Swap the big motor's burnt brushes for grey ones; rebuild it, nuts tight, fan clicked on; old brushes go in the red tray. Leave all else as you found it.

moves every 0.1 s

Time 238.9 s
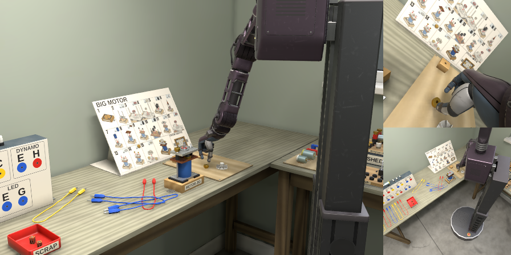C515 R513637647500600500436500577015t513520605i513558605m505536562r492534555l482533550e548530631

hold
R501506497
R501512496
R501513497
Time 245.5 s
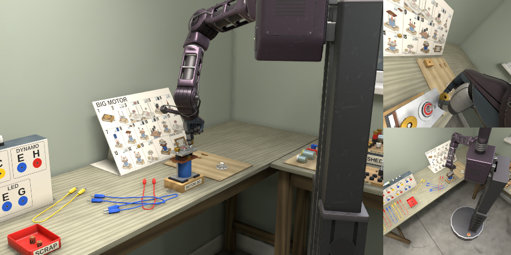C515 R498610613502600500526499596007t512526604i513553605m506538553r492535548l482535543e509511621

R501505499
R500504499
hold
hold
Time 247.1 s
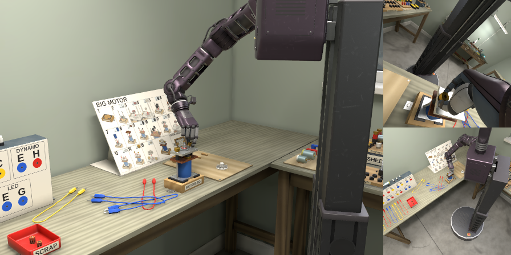C515 R498611614499600499542500409007t513526604i513553605m506538553r491536547l481535542e528519630

R501500499499562501500
R501500498499561501500
R501500498500562501500
R500500498500562500500
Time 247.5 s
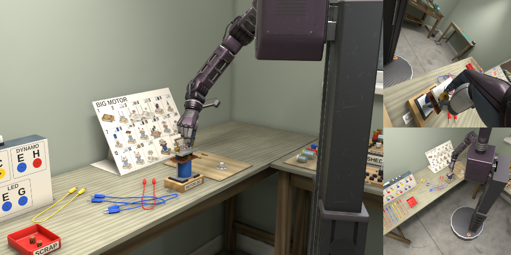C515 R498611614498600501456500410007t513526604i513553605m506538553r491536547l481535542e544515637

R500500498499562501500
R500500498500562501500
R500500498500561500500
R500500498500561500500
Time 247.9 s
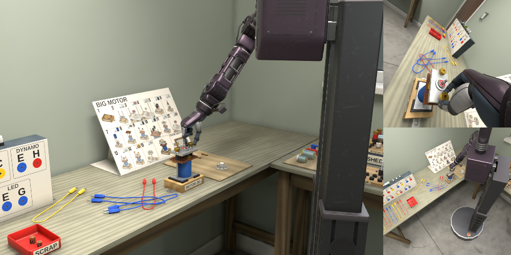C515 R498611614499600501403499477007t513526604i513553605m506538553r491536547l481535542e555514639

R499500498500562500500
R499500498500562501500
R499500499501561501500
R499500499501558500500e485530485
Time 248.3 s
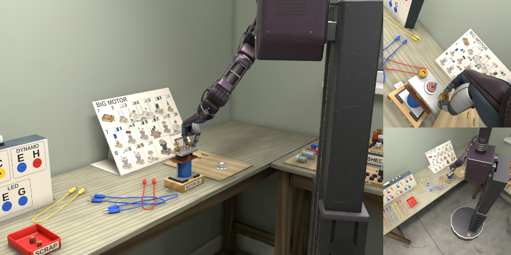C515 R498611614500600501420499560007t513526604i513553605m506538553r491536547l481535542e556524635

R500500498501537499500
R500500498501515500500t500508498i501491497
R500500499t500503499i500497499
R500499499500496500500t501499500i500501500
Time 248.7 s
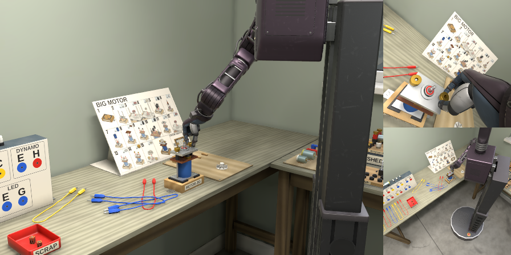C515 R498611613500600502436499577008t513525604i513554605m506538553r491536547l481535542e553529632

R500497500500475500500t501497500i500503500
R499496500500453500500t500496500i500504500
R500495500500440500500t500497500
R500496499500437500500
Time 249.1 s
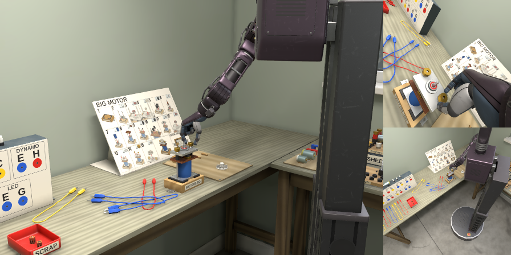C515 R498610614500600502403499523014t513521604i513558605m506538553r491536547l481535542e558520637

R500498499500436500500m500499503r500500501l500500501
R500499499500436500500m500499506r500498505l501498505
R499499499500438500500t500499500m500499506r500499504l500499503
R498498499500439500500m500500505r501498504l501499504e465488500
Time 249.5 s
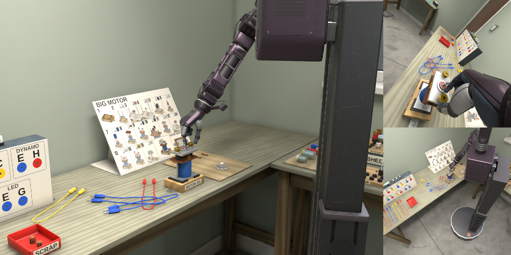C515 R498610613498600501420499440014t513521604i513559605m506536559r491535551l482534546e553512639

R499498500500438500500m500500502r501498503l500499503
R502500500501437498500m500500502r500499503l501499503
R501499500501438499500
R500499499501438499500l500500501
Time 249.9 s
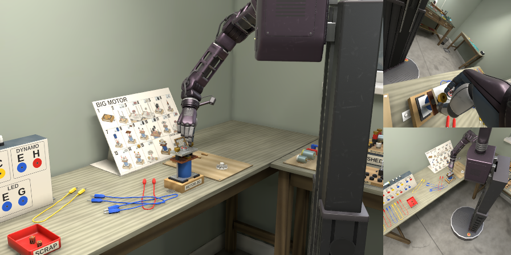C515 R498610614498600500496500400015t513520604i513559605m506536561r492533554l482533549e538513637

R500500499500437499500m500501501r500501501l500500501e454507479
R499500499501437499500
R499499499501438499500r500500501
R500499498501437499500
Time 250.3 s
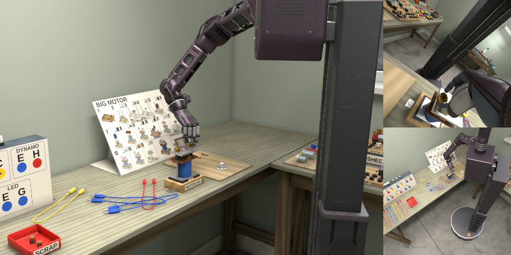C515 R498610614499600499575500433015t513520604i513559605m506537562r492534555l482533550e522515628

R500499498501436500500
R500500498501437500500
R500500498501437500500
R500500498501438499500
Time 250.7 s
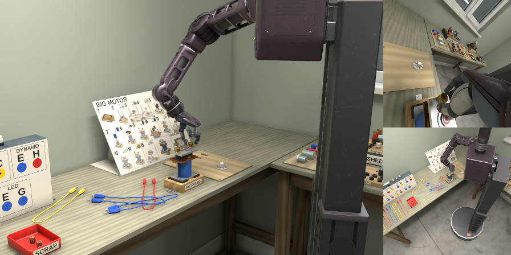C515 R498610614500600500599500517015t513520604i513559605m506537562r492534556l482533550e511513622

R500500498500438499500
R500502499500437500500t500504500i500495500
R501503499500439501500e498498499
R501503498501442501500t499504500i500495500e505502504
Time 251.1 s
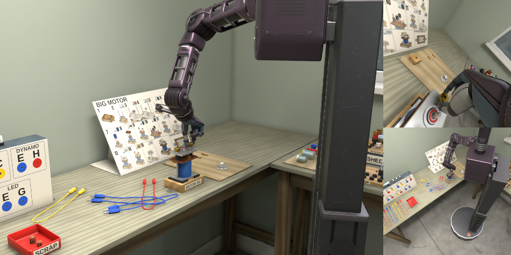C515 R498611614500600500549500587010t513523604i513555606m506537562r492534556l482533550e507511619

R501502498501461500500t499503500i500495500
R500501498500483500500t499500500i500498500
Rt500504499i501493498m500500499r500500499l500500499
Rt501509497i502489496m500500497r500500497l500500498
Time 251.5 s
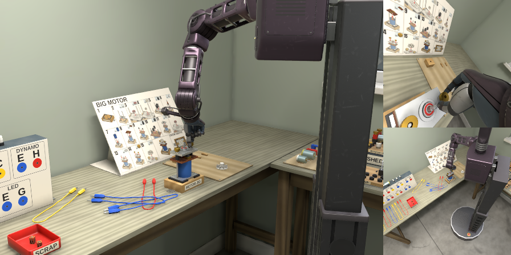C515 R498612614500600500526500597008t513524604i513553606m506537562r492534555l482533550e508511620

Rt501511497i502488496l501500498
R500499499500512501500m500500497r500500497l501501498
R500499499500535501500m500500497l501501498
R499500499500554500500r500500498l500500498
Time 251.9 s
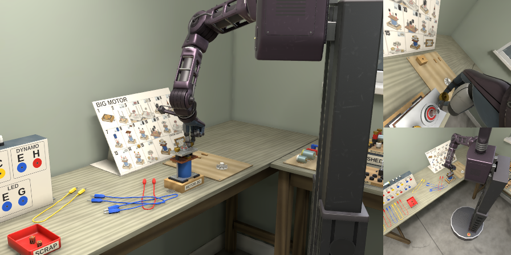C515 R498612614499600500555500584008t512525604i513553605m506537558r492534552l482534547e509512620

R499500499500561500500m500500497r500500498l500500498
R500499499500562500500
R500499499500562500500t504509497m500500498r500500498l500500498
R499500499499562500500m500500498r500501498
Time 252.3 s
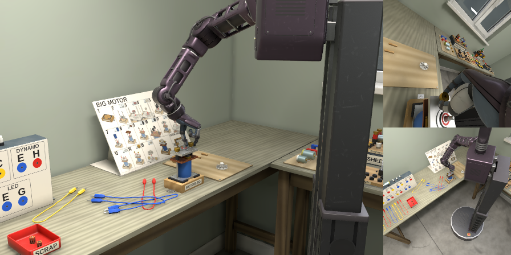C515 R498612614500600500599500511007t512525604i513553605m506537555r492533549l482533545e513516621

R499500499499562501500
R500499499500563501500
R500499499500562500500t501509498m500501499r500501499l500501499
R500500500500562500500e527499517
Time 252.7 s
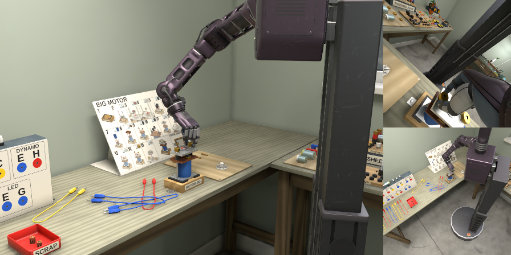C515 R498612613500600500571500430008t514525604i513553605m506538553r492535548l482534544e521519626

R500500500500562501500
R500499500500562501500
R500499500499562501500
R500500499499561501500r500501499l500501499
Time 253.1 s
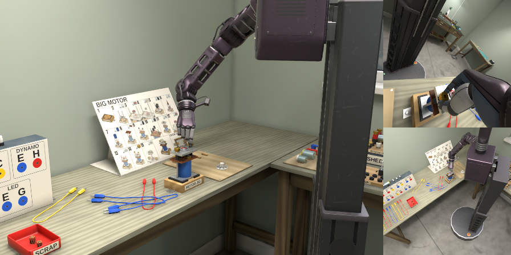C515 R498612614500600500490500400008t513525604i513553605m506538553r492535547l482534543e536517634

R500500499500562501500
R501499499500562501500
R501499499499562501500
R500500499499562500500
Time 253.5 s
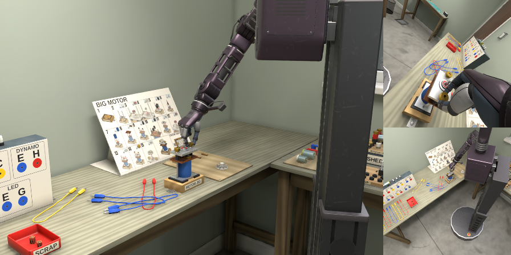C515 R498612614499600500416499445008t513525604i513552605m506538553r492536547l481535542e551514639

R500500499500561500500
R500499499501562500500
R500499499500562500500
R500500499500562501500e494523491
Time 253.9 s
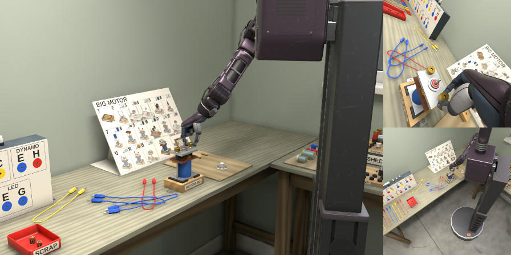C515 R498612614500600500402500519008t513524604i513552605m506538553r492536547l481535542e557518637

R500500499501562501500
R500499498501551500500
R501500498501529500500
R500500498t501506498i501495498
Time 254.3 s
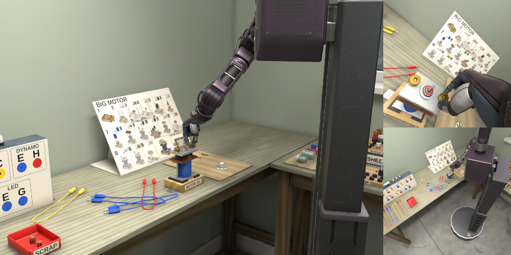C515 R498612614500600500437500577009t513524604i513552605m506538553r492536547l481535542e553527633

R500498498t500501500i500499500
R499497498500488500500t500498500i500502500
R499496499500465500500t500496500i500503500
R499495499501446500500t500496500
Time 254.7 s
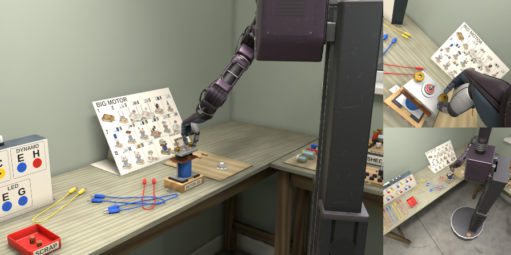C515 R498611614500600500422500563012t513522604i513555605m506538553r492536547l481535542e555525635

R500496499501438500500i500502500
R500497499500436500500t500499500i500502500m500499504r500499501l500499501e503473510
R500499499500436499500i500502500m500500505r500498505l501498504
R500499499500437499500m499500505r500499504l501497504
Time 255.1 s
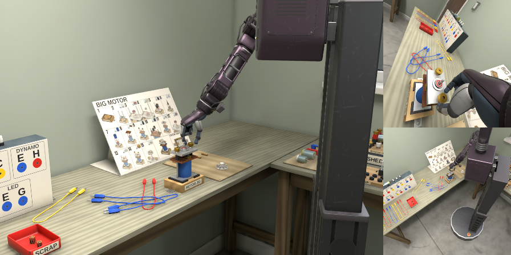C515 R498610613500600501405500469016t513520604i513558605m506538557r492534550l482534545e556514639

R499499499500437500500m499500505r500499506l501499505
R499498500500437500500m500499503l500500503e467496497
R500499500500436500500m500499503r500500504l500500502
R502501500501437499500i499501500l500500502
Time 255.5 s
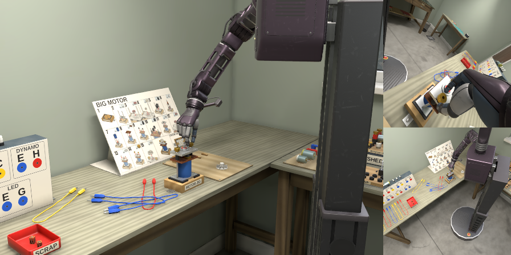C515 R498610613499600500453500412015t513520604i513558605m505537561r492534554l482533549e544512638

R500500499501437499500
R499499499501436499500
R499499499501436499500e456506479
R500499500501437499500
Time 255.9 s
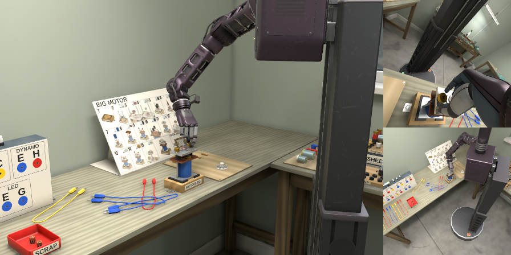C515 R498610614499600500549500413015t513520604i512558605m505536562r492534556l482533550e528515632

R500499500501437499500
R500499499501437499500
R500499499501436500500e470494481
R500499499501437500500
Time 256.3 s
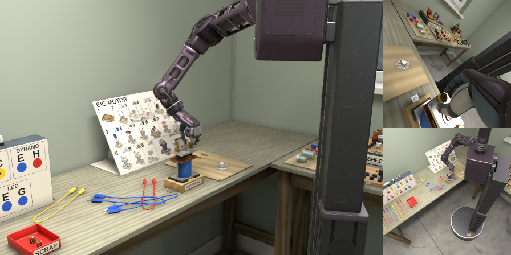C515 R498610614499600500598501483015t513520604i512558605m505536562r492534556l482533550e515515624

R500499499501437500500
R500500499501437500500
R500502499501437500500
R500503499501438500500t500504500i500495500e493496495
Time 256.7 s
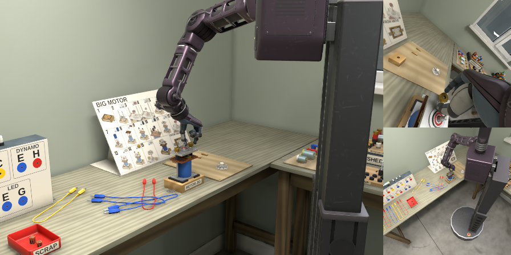C515 R498611614500600500575500566015t513520604i512558605m505536562r492534556l482533550e508511619

R501503499501438500500e503503502
R500502498501449500500t500504500i501495500
R501501498500472500500t500503500i501495500
R500500499t500503500i500499500
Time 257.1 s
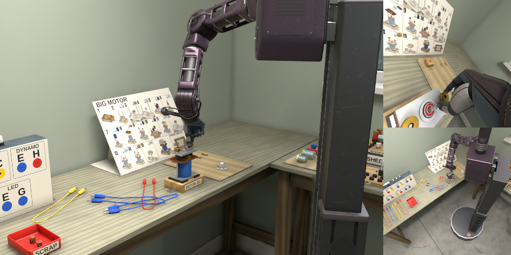C515 R498612614500600500526500596009t513524604i513554606m505536562r492534556l482533550e508511620

Rt499500500i500497499
Rt500505499i501493498m500500499r500500499l500500499
Rt501509497i502489496m500500497r500500497l500500498
Rt501511497i502488496l501500498
Rt501511497m500500497r500500498l501500498
R501500498m500500497r500500498l501500498
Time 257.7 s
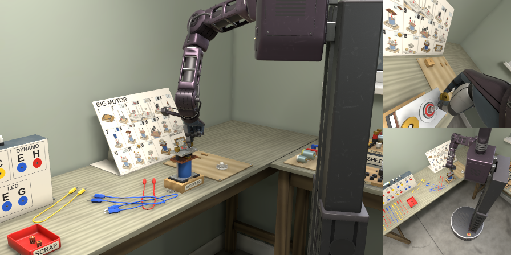C515 R498612614500600500527500596007t513525604i513553605m505537559r492534553l482533548e508511620

Rt501507498i501492498r500500498l500500498
Rt500504499i500495499m500500497r499500498l500500498
R500500499r499500498
Rr500501498l500501499
R500500499501503500500t500505499i501493499r500501499
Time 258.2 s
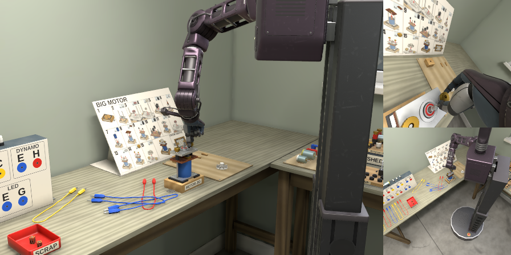C515 R498612614500600500527500596008t513525604i513554605m505537555r492534550l482534545e508511620

R500500499501522501500
R500500499500545501500i501493498
R501500499499558500500t501507498i501492497m500501500r500501499
R500500499499562500500t502508498i502491497m500501499l500501499
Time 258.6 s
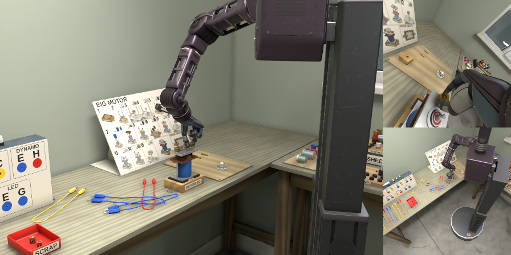C515 R498612614499600500572500569008t512525604i513553605m505537555r492535549l482534545e510514620

R500500499500562500500t502510497i501490497r500501498
R500500499500562500500t502510497i501489497m500500499l500501499
R500500499499562500500t503511497i502488496m500500499l500500499
R500500499499561501500l500500499
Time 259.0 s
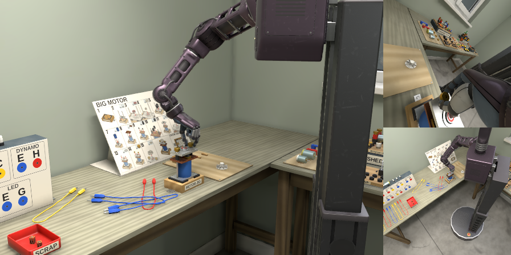C515 R498612614500600500597500477007t512526604i513553605m505537553r492536548l482535543e515518623

R500500499500561501500t502510497
R500500499500561500500
R500500499499562500500
R500500499499562501500e535494520
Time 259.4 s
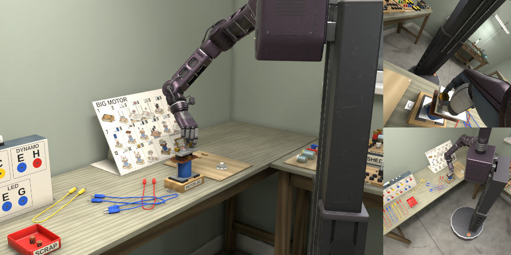C515 R498612614500600500544500410007t513526604i514553605m505538553r492536547l482535543e526519629

R501500499500561501500
R501500499500562501500
R500500499500562501500
R500500499500562501500
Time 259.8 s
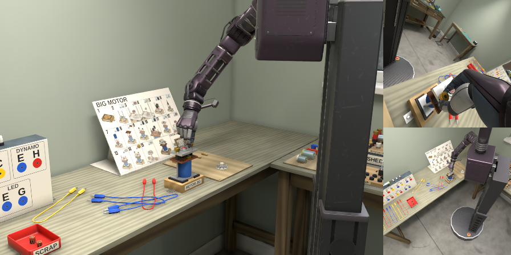C515 R498612614500600501458501409007t513526604i514553605m505538553r492536547l482535543e542516636

R500500499499561501500
R500500498499562501500
R501500498500562500500
R501500499500562500500t502511497i500489497
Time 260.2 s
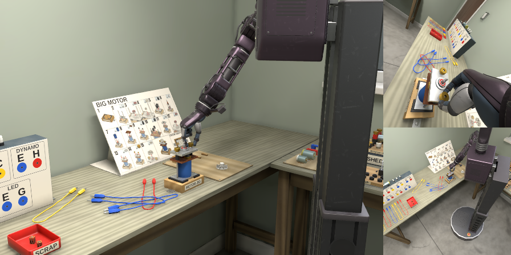C515 R498612614500600500403500475008t513525604i514553605m505538553r492536547l482535543e554515639

R500500499500562500500
R500500499500562501500e499521492
R500500499501562500500
R500500499501559500500
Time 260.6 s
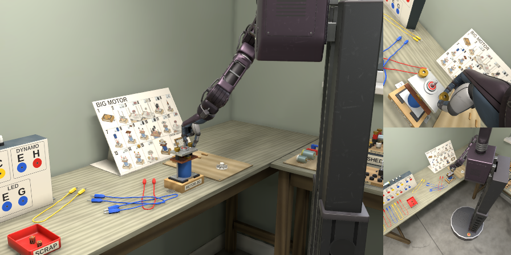C515 R498612614500600500420500559008t514525604i513553605m505537553r492536547l482535543e556523636

R501500498501540500500
Rt501509498i501491498
R500499499t500503499i500496499
R500498499500497500500t500499500i500501500
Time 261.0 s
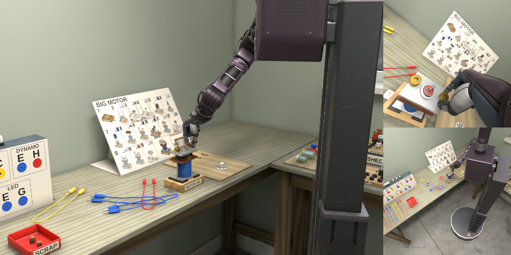C515 R498612614500600500436499577008t514525604i513553606m505537553r492536547l482535543e553528633

R500497499500478500500t500497500i500503500
R499496499500454500500t500496500i500503500
R499495500501441500500
R500496500501437500500t500499500i500503500m500499502r500499502l500499502e506470512
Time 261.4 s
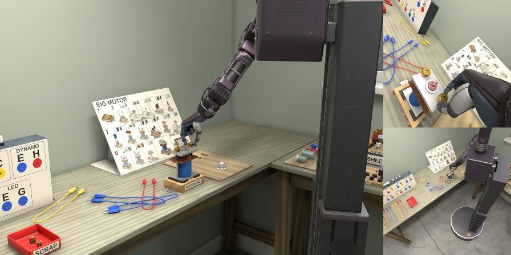C515 R498611614500600501403499525014t514521604i513557606m505537553r492536547l482535543e557521637

R500498499500436500500t499499500m500499506r500499503l501498503
R500499499500436499500m500499506l501499504
R500499499500436500500m500500505r500498503
R498498499500437501500m500500502r500499505l500500501e468491499
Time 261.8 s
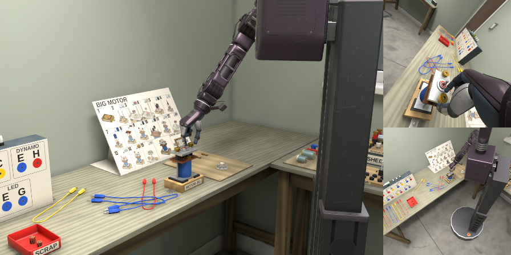C515 R498611613500600500413500450015t513520604i513559606m505536559r492534551l482533547e552512639

R499499500500436500500m500500502l500500501
R502500500501436498500m500500502l500500501
R501499499501437499500
R500499499501437499500l500500501
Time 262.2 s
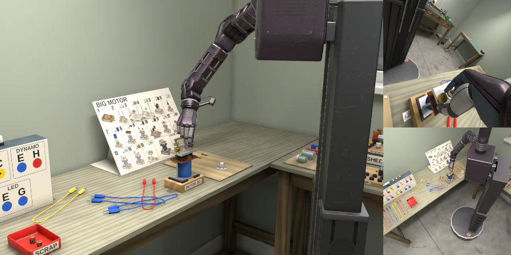C515 R498611614499600500484500401015t513520604i513559606m505536562r492534555l482533548e538513636

R500499499501436499500l500500501
R500499500501437499500l500500501
R500499500501437499500l500500501e461502478
R500500499501437499500
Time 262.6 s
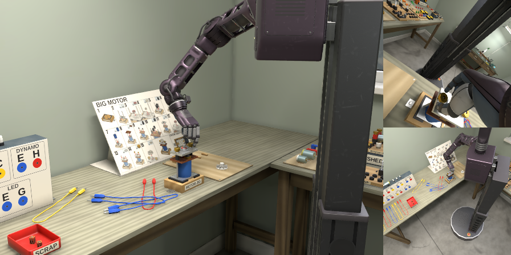C515 R498611614499600500574501433015t513520604i513559606m505536562r492534555l482533549e522516628

R500499499501437500500
R500499499501437500500
R500499499501437499500e477491485
R500499499501437499500
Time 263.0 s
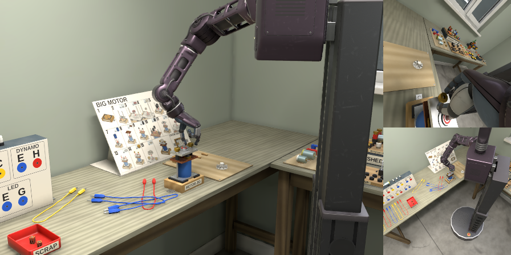C515 R498611614500600500599500517015t513520604i513559606m505536562r492534555l482533549e511514621

R500500499501437500500
R501502499500438500500t500504501i500494500e493496495
R501503499500438499500e499500499
R501503499501441500500t500505500i500493500e505503504
